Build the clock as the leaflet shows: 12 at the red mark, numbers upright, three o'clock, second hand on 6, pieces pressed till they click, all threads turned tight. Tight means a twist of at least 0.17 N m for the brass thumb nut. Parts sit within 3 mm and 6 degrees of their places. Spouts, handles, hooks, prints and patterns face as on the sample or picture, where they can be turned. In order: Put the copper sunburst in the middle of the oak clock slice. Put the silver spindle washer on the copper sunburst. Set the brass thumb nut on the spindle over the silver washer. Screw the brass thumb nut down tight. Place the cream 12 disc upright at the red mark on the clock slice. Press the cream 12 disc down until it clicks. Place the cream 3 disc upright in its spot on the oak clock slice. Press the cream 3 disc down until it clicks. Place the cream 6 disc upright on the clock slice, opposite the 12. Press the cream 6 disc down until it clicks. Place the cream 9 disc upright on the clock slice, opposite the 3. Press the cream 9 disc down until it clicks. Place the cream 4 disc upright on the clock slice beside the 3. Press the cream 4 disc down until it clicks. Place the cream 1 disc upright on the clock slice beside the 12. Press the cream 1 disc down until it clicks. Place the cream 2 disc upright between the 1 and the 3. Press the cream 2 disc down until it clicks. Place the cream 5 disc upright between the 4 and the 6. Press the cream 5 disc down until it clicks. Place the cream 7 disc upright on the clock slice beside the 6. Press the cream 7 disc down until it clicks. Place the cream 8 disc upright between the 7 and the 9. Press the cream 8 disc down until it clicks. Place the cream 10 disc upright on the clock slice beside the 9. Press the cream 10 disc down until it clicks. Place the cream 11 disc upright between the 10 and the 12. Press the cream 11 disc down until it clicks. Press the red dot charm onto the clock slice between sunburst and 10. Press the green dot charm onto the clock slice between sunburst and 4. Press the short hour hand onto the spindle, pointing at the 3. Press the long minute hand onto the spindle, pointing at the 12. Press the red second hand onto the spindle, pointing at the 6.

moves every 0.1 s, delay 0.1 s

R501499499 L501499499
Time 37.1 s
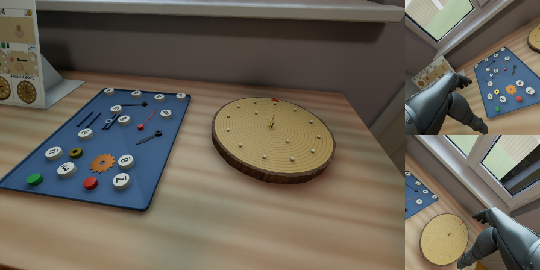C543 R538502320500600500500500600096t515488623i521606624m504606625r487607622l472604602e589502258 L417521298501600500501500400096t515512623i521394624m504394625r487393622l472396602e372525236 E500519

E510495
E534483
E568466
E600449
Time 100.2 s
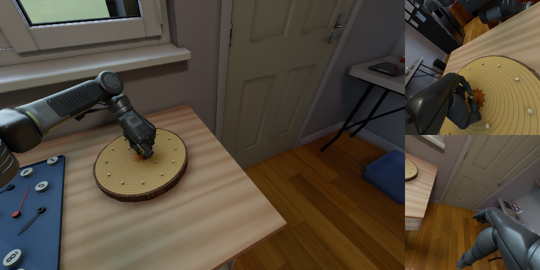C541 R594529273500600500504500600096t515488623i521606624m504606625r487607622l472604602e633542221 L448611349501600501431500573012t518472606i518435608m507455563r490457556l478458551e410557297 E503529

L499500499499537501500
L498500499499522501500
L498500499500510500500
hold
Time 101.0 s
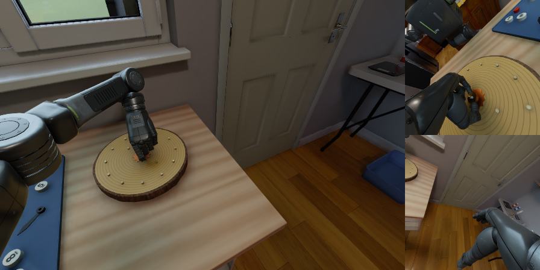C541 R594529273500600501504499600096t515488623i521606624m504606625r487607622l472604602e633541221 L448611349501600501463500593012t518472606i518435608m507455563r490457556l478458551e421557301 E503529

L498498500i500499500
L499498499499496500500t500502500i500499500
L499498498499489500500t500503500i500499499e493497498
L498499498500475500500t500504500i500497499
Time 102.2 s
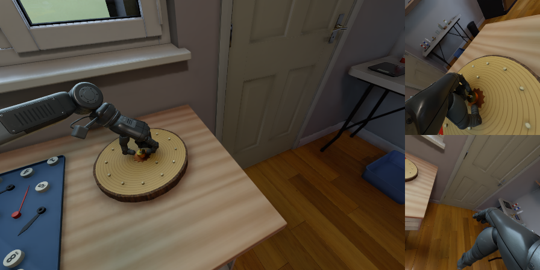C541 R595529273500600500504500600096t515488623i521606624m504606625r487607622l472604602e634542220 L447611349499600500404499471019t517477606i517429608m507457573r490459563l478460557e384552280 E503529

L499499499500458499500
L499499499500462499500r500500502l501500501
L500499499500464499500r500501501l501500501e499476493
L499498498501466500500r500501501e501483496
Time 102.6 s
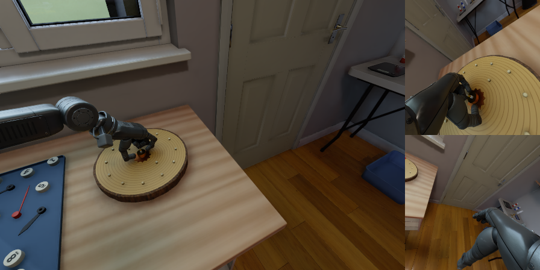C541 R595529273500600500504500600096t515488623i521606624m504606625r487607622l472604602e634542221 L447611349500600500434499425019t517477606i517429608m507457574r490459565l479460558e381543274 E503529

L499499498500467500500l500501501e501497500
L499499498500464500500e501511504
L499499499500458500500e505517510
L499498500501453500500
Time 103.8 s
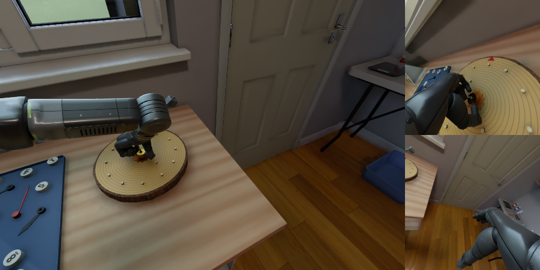C541 R594530273500600500504500600096t515488623i521606624m504606625r487607622l472604602e633542220 L447611348501600500595499469019t517477606i517429608m507457574r490460566l478461559e406544294 E503529

L500499499500448501500e542491512
L500498499500456500500t500497500i500503500e535493509
L500498499500470500500t501495500i501505500
L500499500500484500500
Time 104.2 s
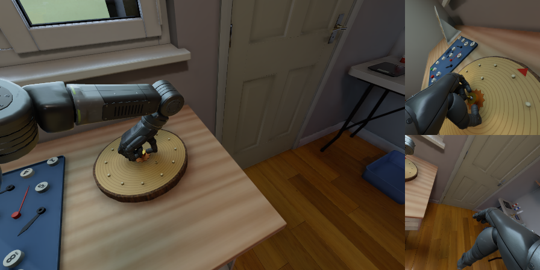C541 R594530273500600500504500600096t515488623i521606624m504606625r487607622l472604602e633542220 L447611347500600500592500540016t517475606i517431608m507457574r490460566l478461559e424541300 E503529

L499499499500494500500t500497500i500505500
Lt499503500i500505500
L499499499t500502500i500501500
Lt500497498i500503498m500500499r500500499l500500499
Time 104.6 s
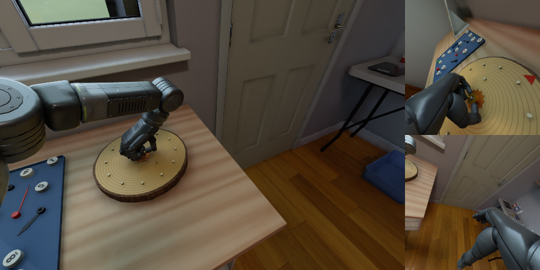C541 R594529273500600500504500600096t515488623i521606624m504606625r487607622l472604602e633542220 L447611347500600500589500545014t517475607i517435608m507457574r490460566l478461559e425542300 E503529

Lt500494498i501505497m500500497r500500497l501500497
Lt500497499i501503499
Lt500497500i501505499m500500497r500500497l501499497
Lm500500497r500500497l501499497
Lt500497499m500500497r500500497
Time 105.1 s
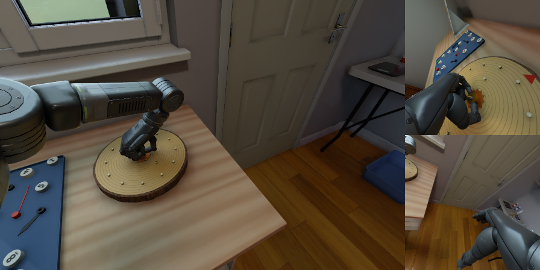C541 R594529273500600500504500600096t515488623i521606624m504606625r487607622l472604602e633542220 L447611347500600499589500545012t517473606i518435608m507457571r490460563l479461556e425542300 E503529

L499499499500502500500m500500497r500500497l500500498
L499500499500506500500
L498500499500518500500m500500497r500499498l500499498
L498500499500533499500e485486493
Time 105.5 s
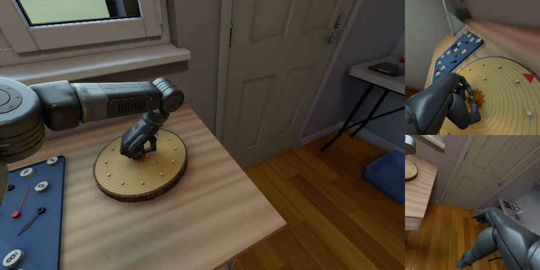C541 R594530273500600500504500600096t515488623i521606624m504606625r487607622l472604602e633542220 L447611347500600499592500539011t517472606i518436608m507457567r490460559l479460553e423541299 E503529

L497499500500545499500m500499498r500499498
L497499500500552500500t501496498i501506497m500499498r499499498l500499499
L497500500500555500500t501495498i501507497e468484484
L497500500500556500500t500494497i501508496r499499499
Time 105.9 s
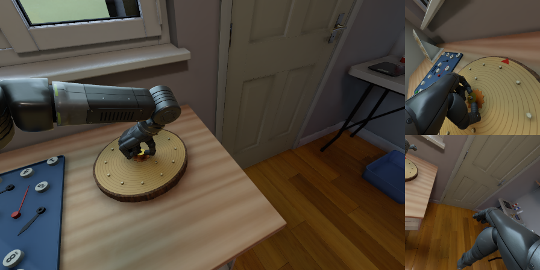C541 R594529273500600500504500600096t515488623i521606624m504606625r487607622l472604602e633542221 L447611348500600499597500475012t517472607i518436608m507456564r490459557l479459552e412534294 E503529

L497500501500555500500t500493497i501509496m500499499r500499499
L498500501500555499500t500492497i502510496l500500499
L498500501500556499500r500499499e451512473
L498500501500555500500r500499499
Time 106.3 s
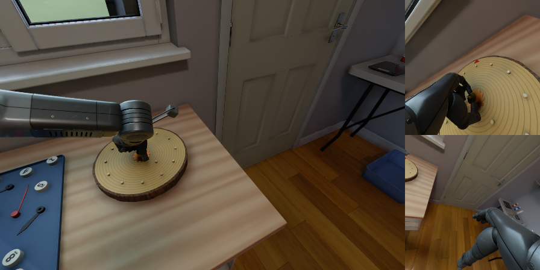C541 R594529273500600500504500600096t515488623i521606624m504606625r487607622l472604602e633541221 L447610348500600499558499418012t517472607i518436608m507455563r490458556l478458551e399533287 E503529

L498500501500552500500t501492496
L499500500500547499500e474508479
L499500500500543499500
L499500500500538499500
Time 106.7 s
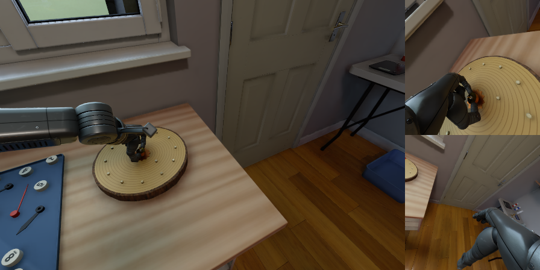C541 R595529273500600500504500600096t515488623i521606624m504606625r487607622l472604602e633541220 L447610348499600499487499401012t517472607i518436608m507455563r490457556l478458551e385537276 E503529

L499500500500535499500
L499500500500534499500
L499500500500534500500
L499500500500535500500
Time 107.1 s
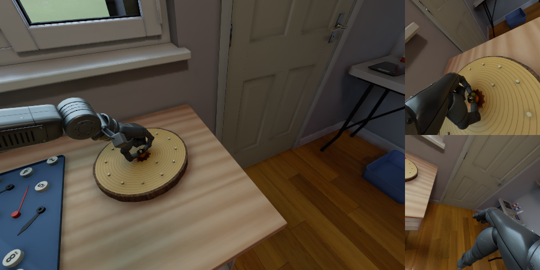C541 R595529273500600500504500600096t515488623i521606624m504606625r487607622l472604602e633542220 L447611349499600500439500421012t517472607i518436608m507455563r490457556l478459551e381542274 E503529

L500500500500536500500
L500500500500540500500
L500500500499547500500
L500500499499553500500e531515529
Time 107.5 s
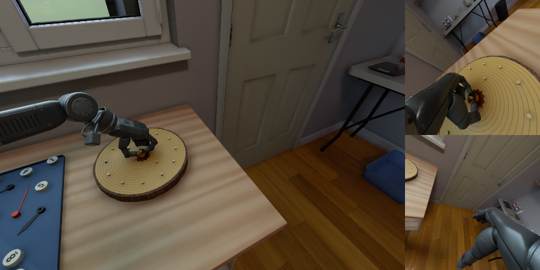C541 R595529273500600501504499600096t515488623i521606624m504606625r487607622l472604602e633542221 L447611349499600500405499469012t517472607i518435608m507455563r490457556l478459551e385553281 E503529

L500500499500555500500
L500500499500557500500e549507534
L500500499500556500500
L500500498500555500500
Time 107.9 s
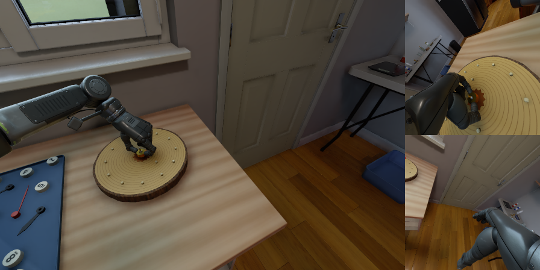C541 R594529273500600501504500600096t515488623i521606624m504606625r487607622l472604602e633542220 L448611349500600500411500545012t517472607i518435608m507455563r490457556l478459551e403556294 E503529

L500500498500550500500e554500522
L499500498500541501500
L499500499500527501500
L499500499500514501500t501494497i501508496
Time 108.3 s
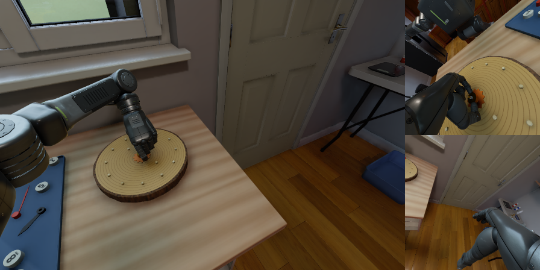C541 R594530273500600501504499600096t515488623i521606624m504606625r487607622l472604602e633542220 L448611348501600500452500588012t517472607i518435608m507455563r490457556l478459551e418557300 E503529

Lt501493497i501509496
Li501510495
hold
hold
L499499499t501496498i501506498
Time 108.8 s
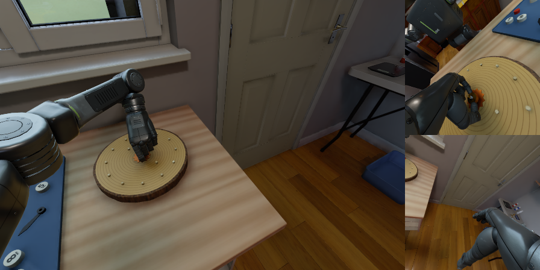C541 R594530273500600500504500600096t515488623i521606624m504606625r487607622l472604602e633542220 L448611348500600500463500593012t517472607i517435608m507455563r490457556l478459551e421557301 E503529

L499498499t500499500i500501500
Lt500501500i500499500
L499497499t500502500i500498500
L499498499500496500500t500503500i500498500
L499498500500490500500t500503500i500498499
L499499500501476500500t499504500i499496500m500501504r500501502l500501501
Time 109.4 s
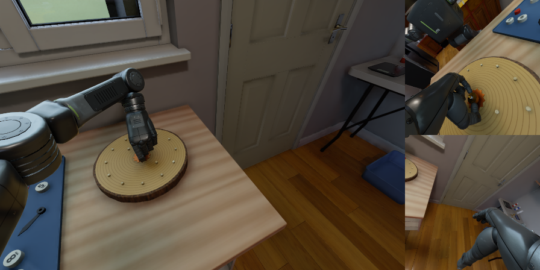C541 R594530273500600500504500600096t515488623i521606624m504606625r487607622l472604602e633542220 L448611348500600500461500592015t517474607i517433608m507455563r490457556l478459551e421557301 E503529

L498500500501462500500t499502500i499496500m500501506r500502506l500502505e461499487
L497500500500451499500r500501505l500501504
L498499500500446499500m500500506r500501503l501501506e445497473
L498498499500444499500m500500505r500500502
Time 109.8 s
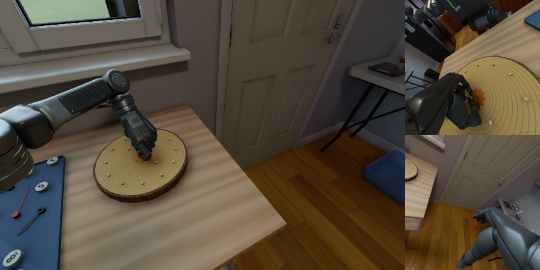C541 R594530273500600500504500600096t515488623i521606624m504606625r487607622l472604602e633542220 L448611349499600500423499564020t517477607i517429608m507456568r490459560l478460554e407556296 E503529

L498498499501443499500m500501505r500500502l501501504e449492466
L498499499501444499500r500500502l500500502
L499499499501446499500r500500502
L499499499501452499500r500500502l500500501e477479475
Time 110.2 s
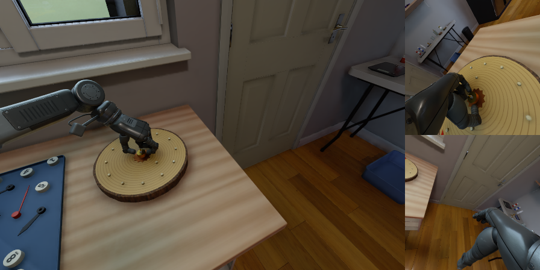C541 R595529273500600501504499600096t515488623i521606624m504606625r487607622l472604602e634542220 L447611349499600500400499491019t516477607i517429608m507457574r490459563l479461559e388553283 E503529

L499499499501459499500r500500502
L499499499500463500500e495474489
L500499498500465499500r500501501
L500498498500466499500e500487496
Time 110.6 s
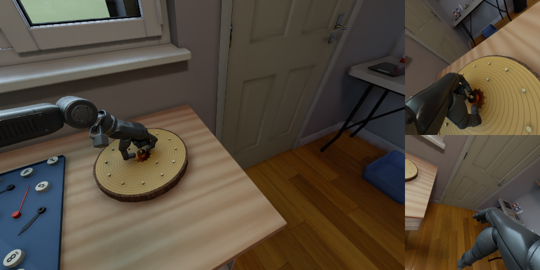C541 R595529273500600500504500600096t515488623i521606624m504606625r487607622l472604602e634542221 L447611349499600500424499435019t516477607i517429608m507457574r490459565l478461560e381545275 E503529

L499499498500467500500e499501499
L498500498500466500500e501508503
L498499499500460500500e506506508
L499498500501455500500
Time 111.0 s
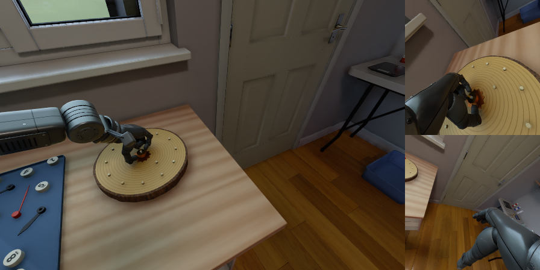C541 R595530273500600500504500600096t515488623i521606624m504606625r487607622l472604602e633542221 L447611348500600499463499407019t516477607i517429608m507457574r490460566l478461560e381543274 E503529

L500499499501449500500
L500499499500446500500e533493528
L500499499500443500500
L500498499500443501500
